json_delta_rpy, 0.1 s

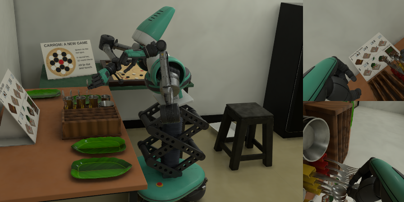R 509 102 183, 88 1 -47, 2 100 5, 0, tips 15 35 124, 16 55 126, 7 44 68, -10 41 60, -21 40 55. L 370 330 350, 47 -9 -88, -87 14 -48, 8, tips 15 -30 125, 15 -63 126, 7 -44 74, -10 -40 66, -21 -39 59. Base. Camera 673 1929 816, -26 -90 -36, -96 26 4

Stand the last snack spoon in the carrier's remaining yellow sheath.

{"right": {"position": {"x": 0.1, "y": 0.0, "z": -4.1}, "rotation": {"roll": -0.1, "pitch": -0.3, "yaw": 0.0}}}
